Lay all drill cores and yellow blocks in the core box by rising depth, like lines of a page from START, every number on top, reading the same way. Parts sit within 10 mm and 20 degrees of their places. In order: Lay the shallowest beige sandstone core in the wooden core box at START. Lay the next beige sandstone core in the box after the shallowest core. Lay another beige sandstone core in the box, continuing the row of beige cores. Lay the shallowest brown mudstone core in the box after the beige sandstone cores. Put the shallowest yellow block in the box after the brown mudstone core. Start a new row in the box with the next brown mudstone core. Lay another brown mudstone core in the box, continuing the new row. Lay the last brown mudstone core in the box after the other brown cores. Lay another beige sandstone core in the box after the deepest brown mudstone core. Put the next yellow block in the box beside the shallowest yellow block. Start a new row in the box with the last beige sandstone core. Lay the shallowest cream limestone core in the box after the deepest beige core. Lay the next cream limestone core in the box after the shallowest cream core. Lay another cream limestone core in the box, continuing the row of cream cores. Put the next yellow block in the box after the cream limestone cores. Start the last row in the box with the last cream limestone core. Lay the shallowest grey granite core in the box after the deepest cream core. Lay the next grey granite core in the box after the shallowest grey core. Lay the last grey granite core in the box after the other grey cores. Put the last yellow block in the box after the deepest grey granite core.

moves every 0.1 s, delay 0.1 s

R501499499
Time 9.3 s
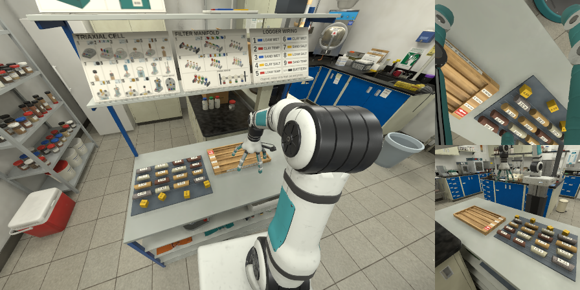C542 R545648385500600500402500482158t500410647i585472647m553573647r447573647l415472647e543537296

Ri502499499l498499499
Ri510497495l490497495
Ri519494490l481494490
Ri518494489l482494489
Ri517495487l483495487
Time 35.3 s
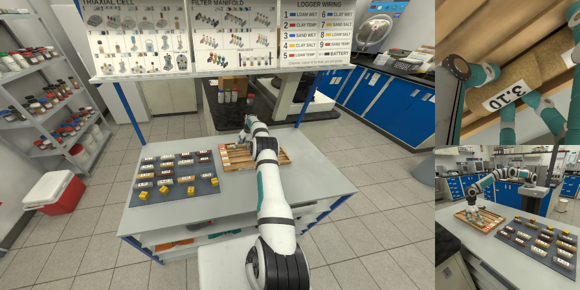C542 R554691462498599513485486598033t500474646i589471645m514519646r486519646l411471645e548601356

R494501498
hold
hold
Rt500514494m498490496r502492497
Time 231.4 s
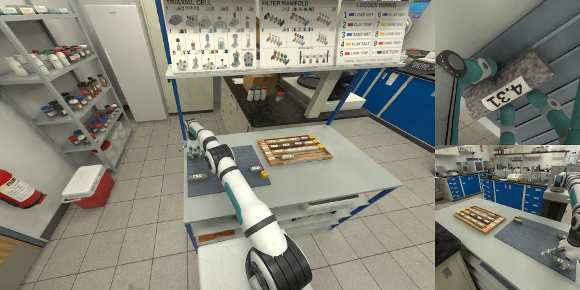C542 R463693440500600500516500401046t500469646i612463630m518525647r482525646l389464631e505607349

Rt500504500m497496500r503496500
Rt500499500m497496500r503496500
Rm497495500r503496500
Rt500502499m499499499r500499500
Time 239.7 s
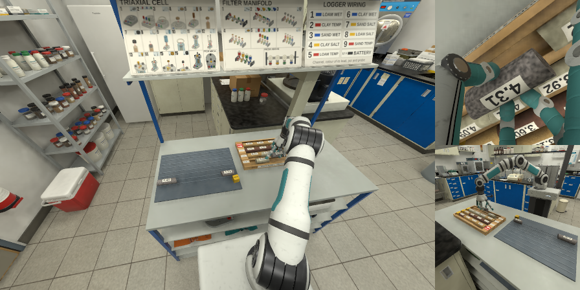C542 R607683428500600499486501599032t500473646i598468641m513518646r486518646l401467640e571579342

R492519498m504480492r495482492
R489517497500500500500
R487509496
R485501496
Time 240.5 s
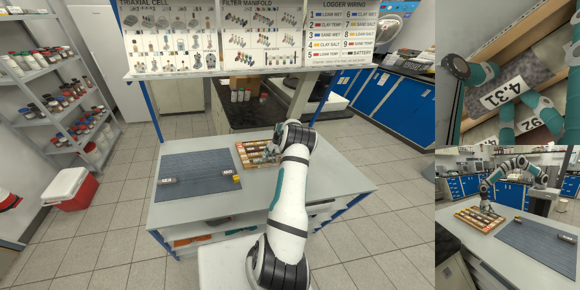C542 R596692427500600498486502599032t500473646i598468641m513518646r486518645l401467640e567580344

R486499497
R490499497
R495499499t500527484m506480492r495483494
hold
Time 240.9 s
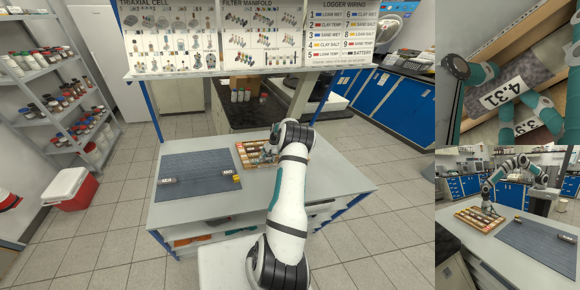C542 R592692426500600498486502599032t500472646i598468641m513518646r485518645l401467640e565577343

hold
Rt500521489i501500499m501486495r500489496
Rt500507497i501500500m501496499r499496499
R498498499t500499500m501500500r499500500
Rm501500500r499500500
R498498499i501500500m502501500r499501500
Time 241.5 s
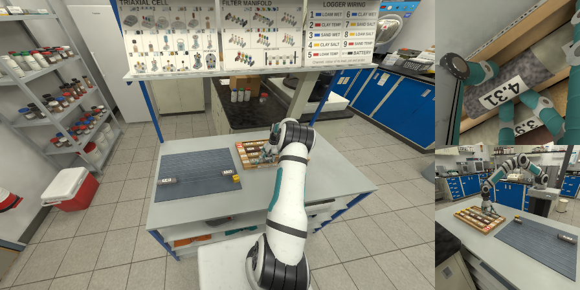C542 R592692426500600498486502599034t500471647i598468641m512518646r485518646l401467640e565577343

R499496499t500500499i499500501
R500488499t500498499i499500500m503503500r499503499
R499479498t500496500m503504500r498504500
R490469495t500497500i505498497m504505500r498504500l496499497
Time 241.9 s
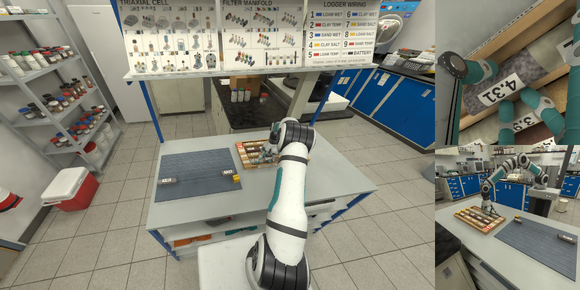C542 R591689426500600498486502599037t500470646i597468642m514519646r484519645l401467640e564576342

R478465493t500499501i510497493m503504501r498504501l493498495
R460476488501500500500t500498500i512496491m504505501r498505501l490497492
R446492484t500499500i509497493l493498494
R440499483i506498495m502503500l494498495
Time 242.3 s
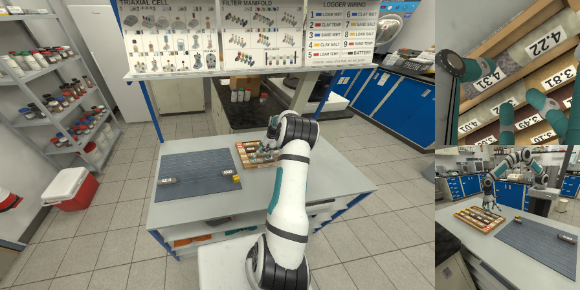C542 R581678423500600499486501599047t500466647i606465635m518525646r481524646l394466636e559566337

R439500483i503499497r499502500l495499496
R440500482501500501500i503499497
R440500482501499501500
R440500482
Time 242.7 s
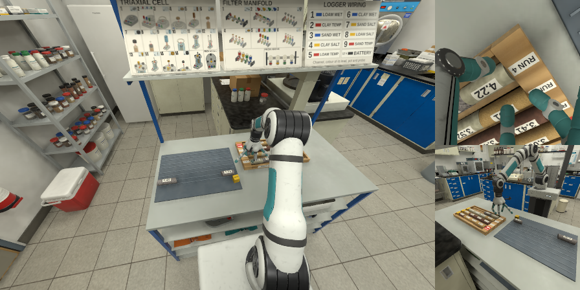C542 R555678416500600500486500599052t500466647i611464630m520527646r480527646l388464630e547558332

R441500483l499499499
R441499483501500501500
R441500483
R441500482
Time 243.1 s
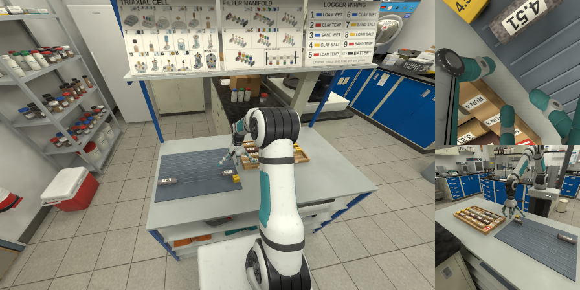C542 R528678409500600501485499599052t500466647i613463629m520528646r480528646l388464630e536554327

R441500482
R441500483501499501500
R441500483
R441500483
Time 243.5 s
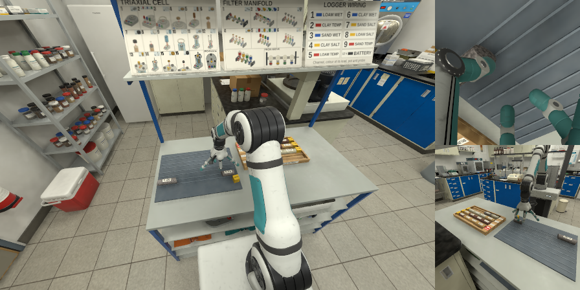C542 R501678402500600502485498599052t500466647i613463629m520528646r480528646l387463629e525553324

R441500483501500501500
R441500483
R442499483
R442500483
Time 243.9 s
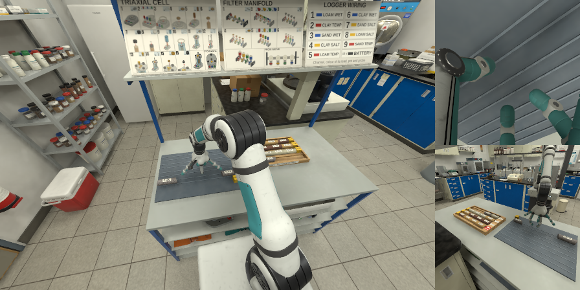C542 R475679395500600503485497599052t500466647i613463629m520528646r480528646l387463629e514555321

R441500482501499501500
R441500482
R442500483
R447502484
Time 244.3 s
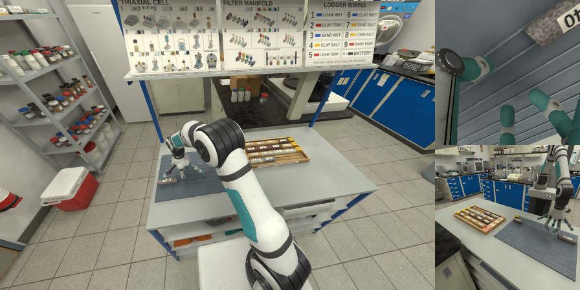C542 R448679388500600504484496599052t500466647i613463629m520528646r480528646l387463629e502559319

R453503486501500501500
R466504490
R479504493
R491502497
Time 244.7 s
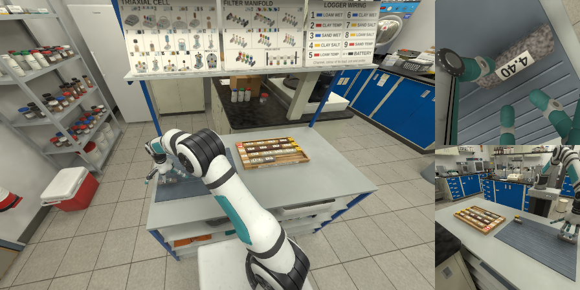C542 R427681382500600505484495599052t500466647i613463629m520528646r480528646l387463629e492567318

hold
hold
R502499499
R502500499
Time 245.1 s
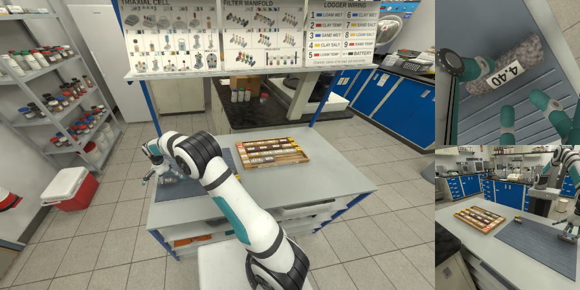C542 R425682381499600505484495599052t500466647i613463629m520528646r480528646l387463629e490568318

R502505500
R503511501
R503515502
R502517501t500502500m499499500r501499500
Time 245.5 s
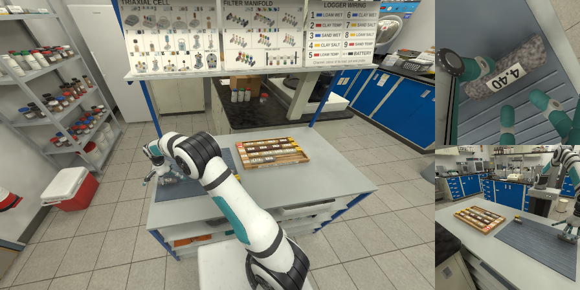C542 R425685382499600505484495599052t500466647i613463629m520528646r480528646l387463629e490569319

R501516500t500503499i499500501m499498499
R501512500t500507497i496501503m496495498r504495498l502501502
R501506500t500501500i500501500m500499500r500499500l500500499
Rt500498501i501500499m501501501l499500499
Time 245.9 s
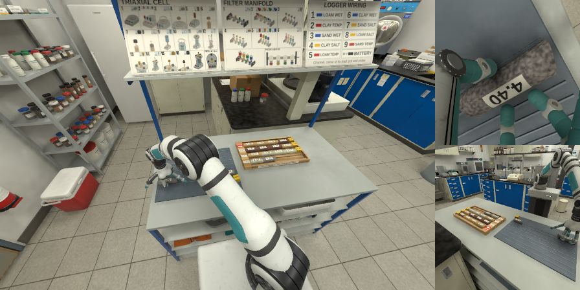C542 R425692382499600505484495599047t500469645i611464630m519526646r481526646l388463630e488573321

hold
Rt500500501m500500501r500500501l499500499
Rt500504500m497497500r503497500
R501499499m497496500
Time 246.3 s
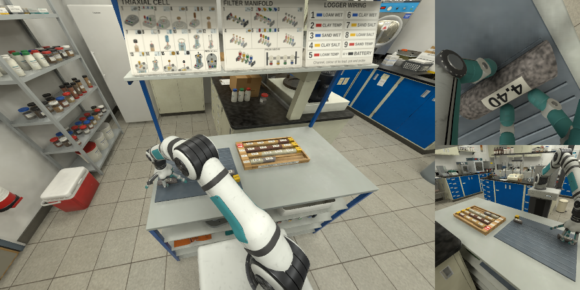C542 R425692382499600505484495599048t500468647i612464629m519526647r481526647l387463629e488573321

Rt500505500m497496500r503496500
Rt500499500m497496500r502496500
Rt500499500m497496500r502496500
Rm499498500r503496500
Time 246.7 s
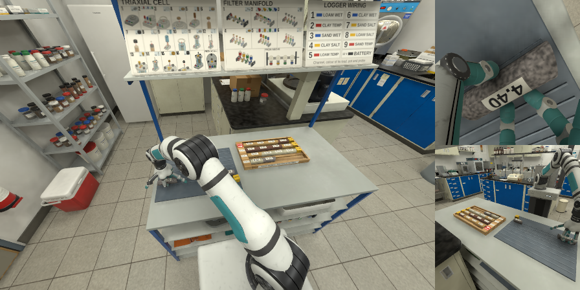C542 R425692382499600505484495599039t500471647i612464629m516522647r484522647l387463629e488573321

Rt500510497i498500502m496494497r504495497l502501502
Rt500519491i494502505m491488492r509489492l504501504
Rt500525486m487482488r512483488l506502505
Ri494502505m489483489r510484490l506502505
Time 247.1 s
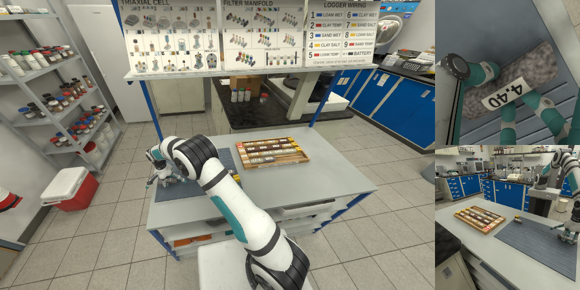C542 R425693382499600505484495599033t500473646i609465633m513520646r488520645l390464631e488573321

Ri494502505m491483490r508484491l506502505
Rt500523488i494502505l506502505
Ri494502504r507483491l506502504
Ri494502504m492482490l506502504
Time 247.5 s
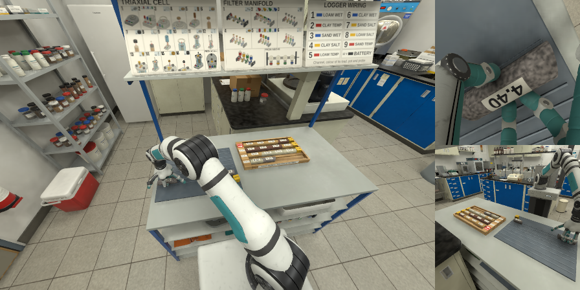C542 R425693382499600505484495599032t500474646i602467638m512520645r488519645l397467637e488573321

Ri494502503l507502504
Rt500523487i494502503m493482490l507502504
R502498500i495502503r506483491l507502504
R503498500i494502503l506502503
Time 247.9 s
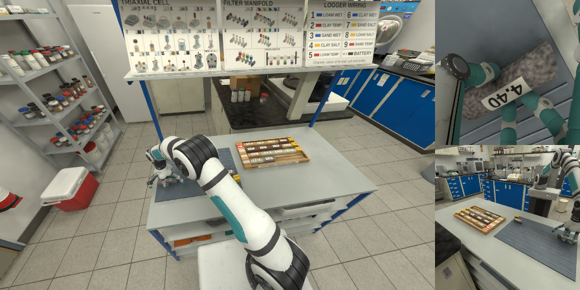C542 R425693382499600505484495599032t500473646i594469643m512519645r488519645l405469642e488573321

hold
hold
hold
R501489499
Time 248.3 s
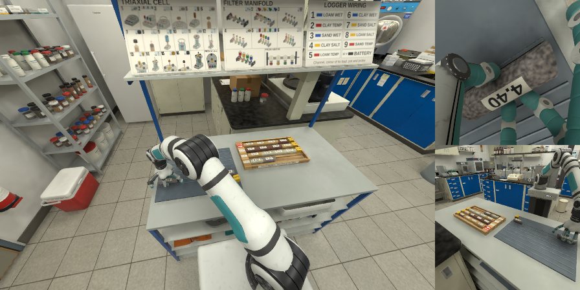C542 R426692382499600505484495599032t500473646i589471645m512519645r488519645l410471644e488573321

R502477498t500524487m494482491r505483492l501500501
R503462498
R509454499
R528464505m495481490r505482491
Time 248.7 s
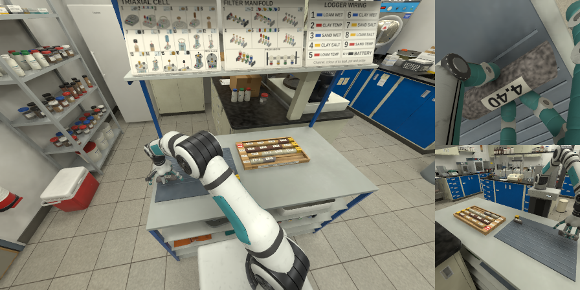C542 R427681382499600505484495599032t500473646i589471645m512519645r488519645l410471645e491568319

R548480511
R558492515
R560497516
R560500516t500524486r504482491
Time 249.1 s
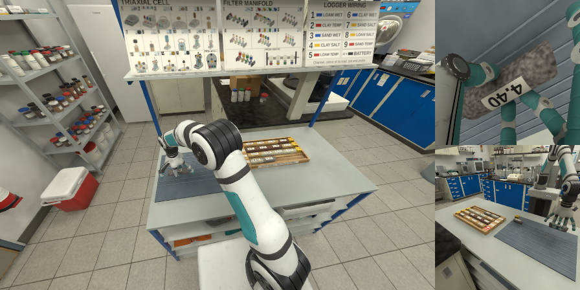C542 R447674387499600505484495599032t500473646i589471645m512519645r488519645l411471645e502558317

R560500516
R561500516
R561500516
R560499516
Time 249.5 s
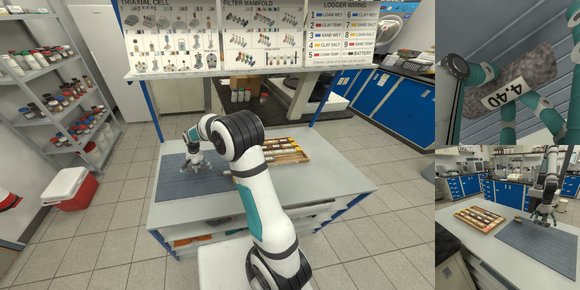C542 R473675395499600505484495599032t500473646i589471645m512519645r488519645l411471645e514553319

R560499516t500525486m496481491r503482492
R560500516
R560500515
R560500516
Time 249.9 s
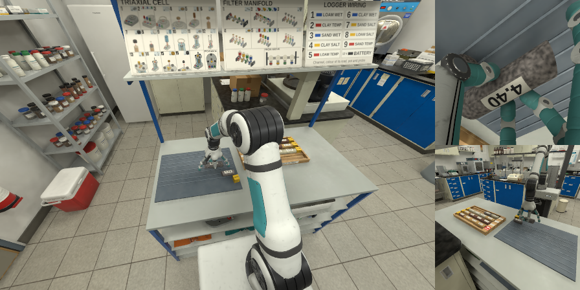C542 R500675402499600505484495599032t500473646i589471645m512519646r487519645l411471645e524551321

R560499516
R560499516
R560500516500501499500
R560500516t500525485m497481491r502482491
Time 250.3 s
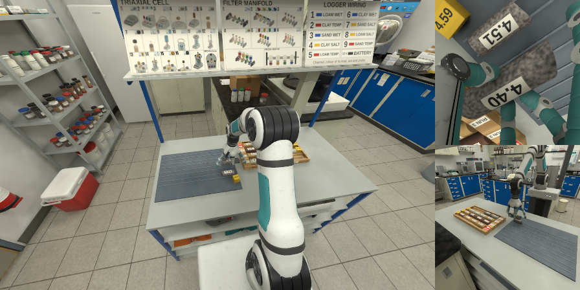C542 R526676409499600505484495599032t500473646i589471645m512519646r487518645l411471645e535552324

R560500516
R560500516
R560500516
R555500514
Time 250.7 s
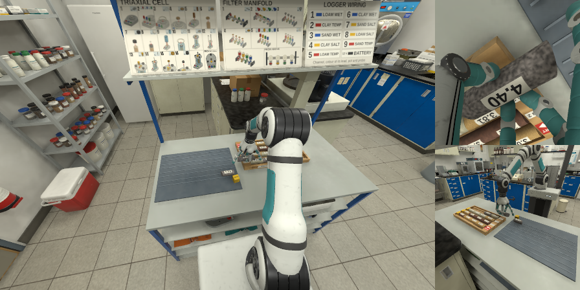C542 R552677417499600505485495599032t500473646i589471645m512519646r487518645l411471645e545555329

R548499512
R535498509
R523499506m498481491r501482492
R510499502
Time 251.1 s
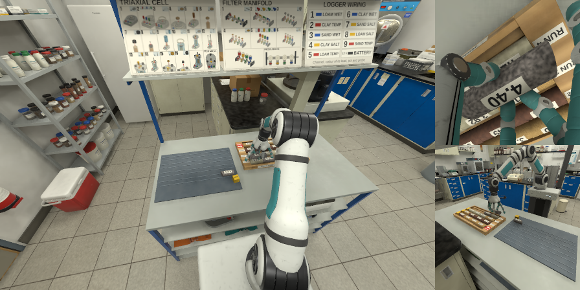C542 R571677422499600505485495599032t500473646i589471645m512519646r487518645l411471645e554560333

R502498500
hold
R500498499
hold
hold
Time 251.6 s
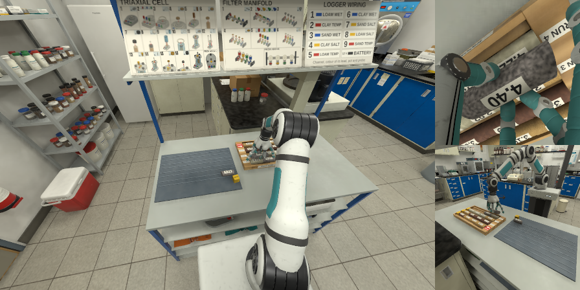C542 R573677422499600505485495599032t500473646i589471645m512519646r487518645l411471645e555561334

R499498498m499481491r500482492
hold
hold
R500499499
hold
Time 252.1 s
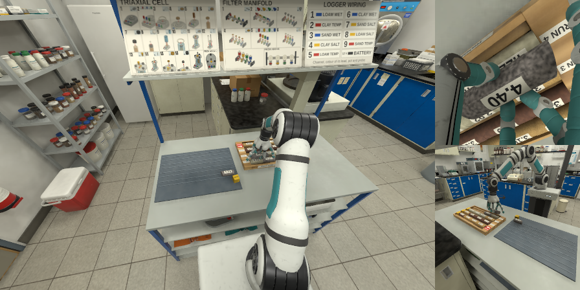C542 R572677422500600505485495599032t500473646i589471645m513518646r487518645l411471645e555561334

hold
B500497500
Rm500481491r499482492 B500487500
B499473500
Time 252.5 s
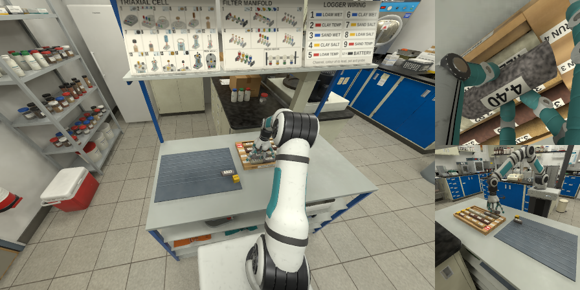C542 R573677422500600505485495599032t500473646i589471645m513518646r487518645l411471645e555561334

B499460500
B499450499
B499444499
B499441500
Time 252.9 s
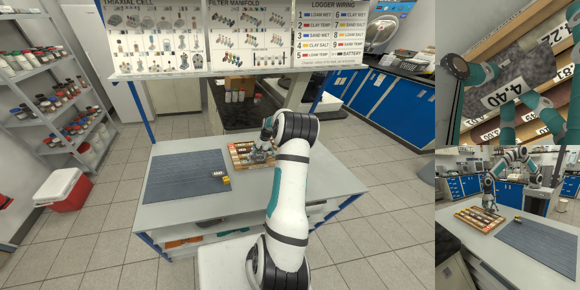C542 R573678422500600505485495599032t500473646i589471645m513518645r487518645l411471645e552561333

Rm501482492 B499442500
B499446500
B499453500
B499463500
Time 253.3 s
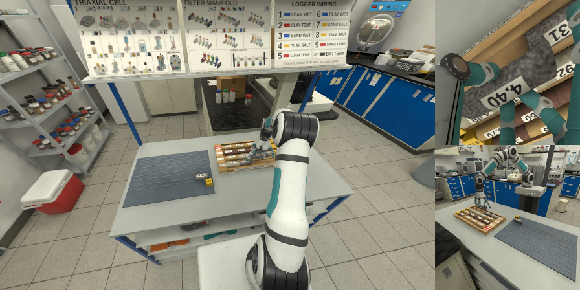C542 R572678422499600505485495599032t500473646i589471645m513518645r487518645l411471645e552561333

B500476499
B500490499
hold
Rr498482493
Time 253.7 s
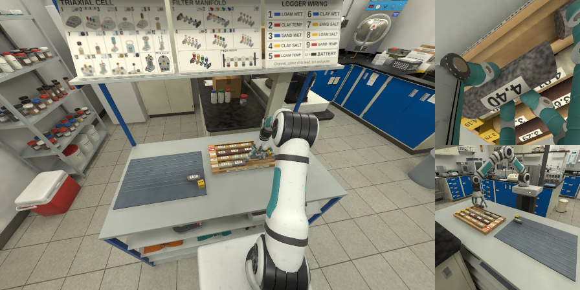C543 R571678422499600505485495599032t500473646i589471645m513518645r487518645l411471645e554561333

hold
hold
hold
Rt500526485m502481493
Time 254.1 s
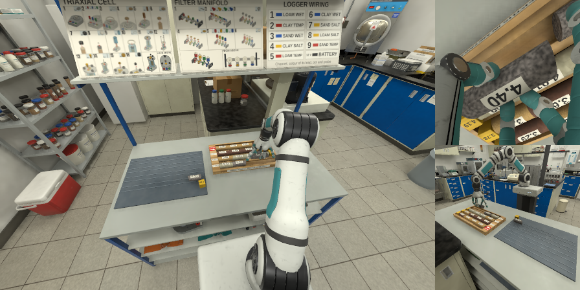C542 R572678422499600505485495599032t500473646i589471645m513518645r487518646l411471645e555561334

hold
hold
R496504499499500500500
R493510499498499500500
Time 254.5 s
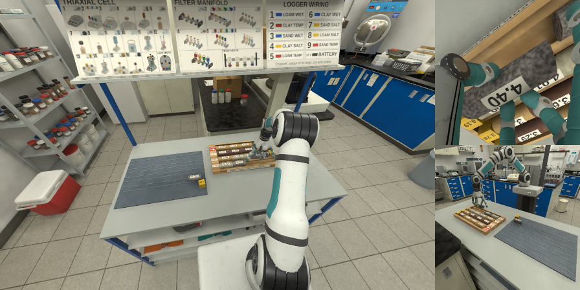C542 R572678422500600505485495599032t500473646i589471645m513518646r487518646l411471645e555561334

R490515499498499500500
R490516499
R491517498499500499500
R493516498
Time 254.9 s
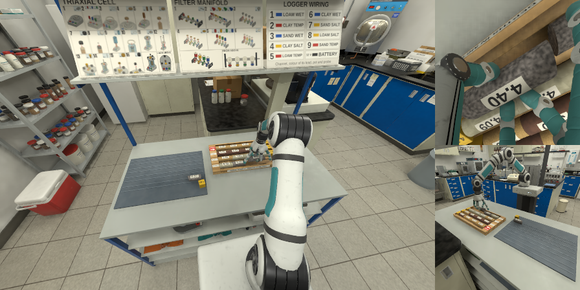C542 R568685422500600502484498599032t500473646i589471645m513518646r487518646l411471645e554565337

R493514498
R494510498
R494505498
R495501498m503481492r497482493
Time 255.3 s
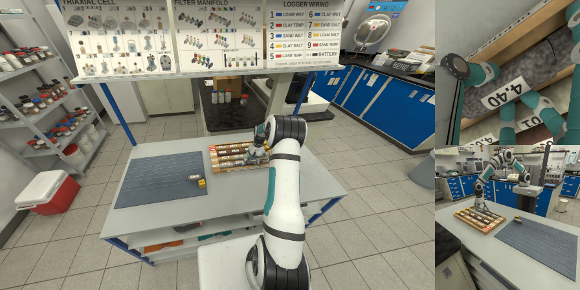C542 R565692421500600502484498599032t500473646i589471645m513518646r487518646l411471645e553567339

R497499498
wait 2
Rt500514494m499492497r501493497
Rt500501500m500500501r501500500
Rt500499500m501500500r499500500
R498498499m502500500r499500500
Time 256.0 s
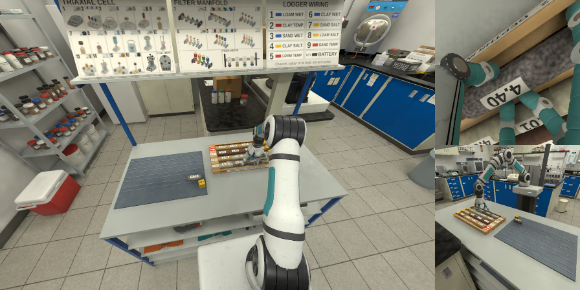C542 R564692421500600502484498599033t500472647i589471645m512519646r486519646l411471645e552568339

R499497499t500500499
R500496499t500500499m502501499r499501499
R500489499t500496500m503503500r498503500
R499481498t500496500
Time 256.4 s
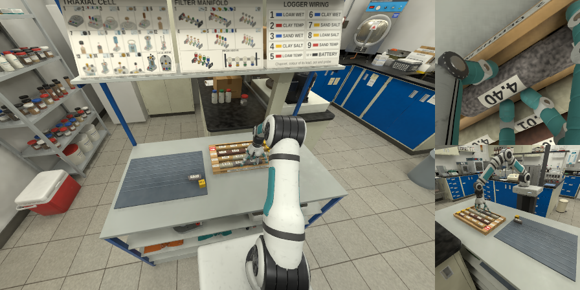C542 R564691421500600502484498599036t500470646i589471645m513520646r485519646l411471645e552567339

R493470496i509497495m504505500r497505500l491497495
R484465493t500500501i515495491m503504500r498504500l487496492
R467476488t500498500i516495490m504505500r497505500l487496492
R452491483500500501500t500499500i514495490r498504501l487496491
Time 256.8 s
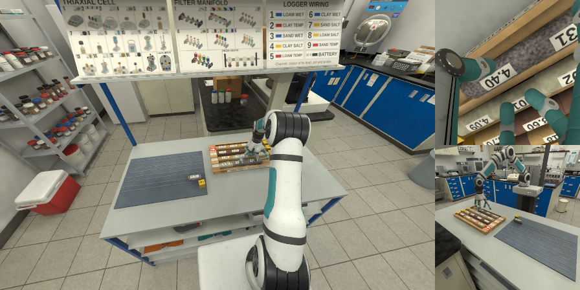C542 R560679420500600502484498599046t500467647i597469641m517524646r482524646l404469642e550561334

R445499481i509497493l489496491
R445500481501500500500i506498495l492498493
R445500480
R445500480l498499498
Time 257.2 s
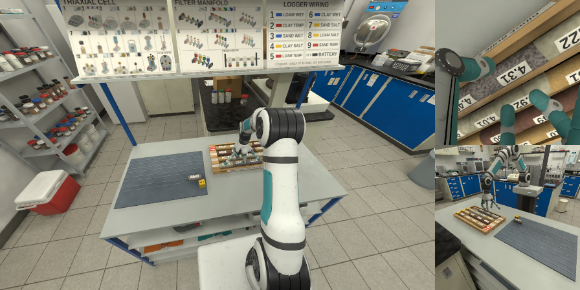C542 R538678413500600503484497599052t500465647i611464631m520528646r480527647l391464633e540555328

R446501481
R446501481501500501500
R446500480l496499496
R446500480
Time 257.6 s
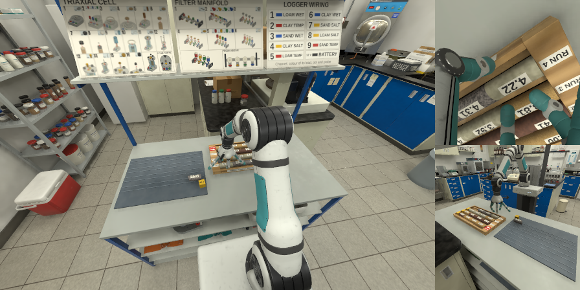C542 R513678405500600504484496599052t500465647i612463630m520528646r480528647l392464633e530552324

R446500481
R446501481500500501500l498499498
R446501481
R447501481
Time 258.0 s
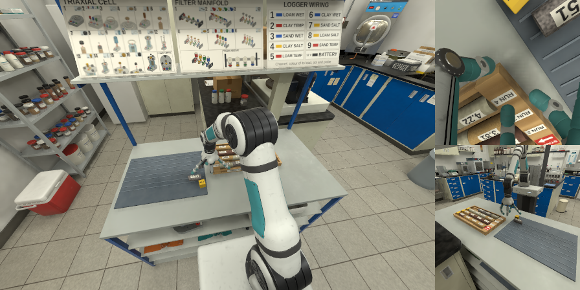C542 R489679396500600504484496599052t500465647i612463630m520528646r480528647l392465633e520552321

R452502482501500501500l496499496
R459505484
R470506489l497499498
R482505494l495499496
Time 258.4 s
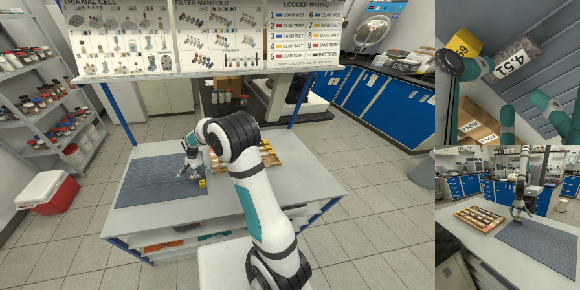C542 R467681389500600505484495599052t500465647i612463630m520528646r480528647l392465633e511554319

R493502496l496499496
R499499498
hold
hold
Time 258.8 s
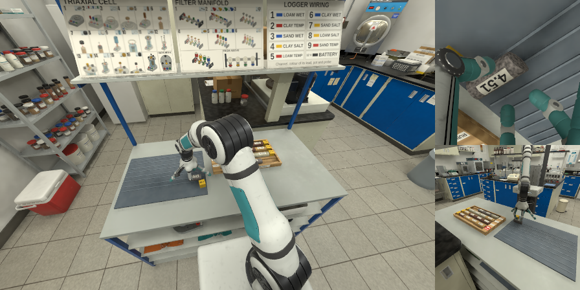C542 R462682387500600505484495599052t500465647i612463630m520528646r480528647l388464630e508556319

hold
hold
hold
R502499500
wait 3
R501504500
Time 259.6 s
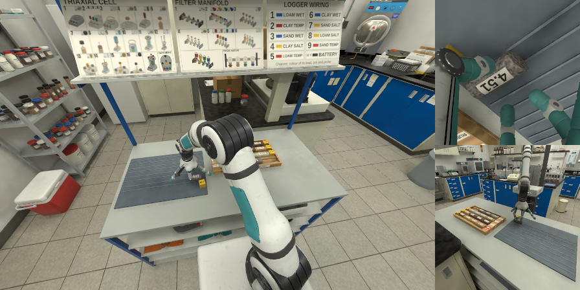C542 R462682388500600505484495599052t500465647i612463630m520528646r480528647l388464629e508556319

R502511500
R502516501
R501518501t500502500r500499500
R501516500t500502499m500499500r501498499
